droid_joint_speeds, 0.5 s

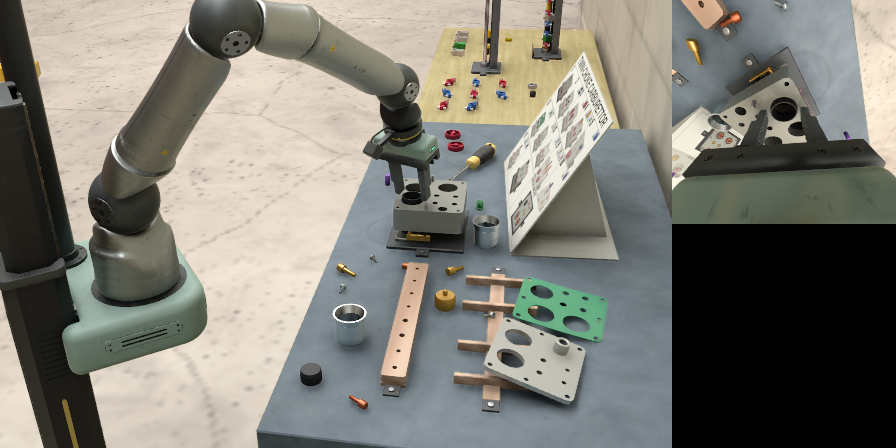R joints 55 33 57 108 -29 44 -13, 554 -76 100, 21 10 -97, -45 89 0, 47. Torso joints 477. Base. Camera -150 -1234 746, 37 80 -47, 90 -44 -4

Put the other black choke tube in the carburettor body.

[-0.32, 0.09, -0.17, -0.30, -0.07, 0.55, 0.09, 0.58, 0.000, 0.000, 0.000, 0.000]
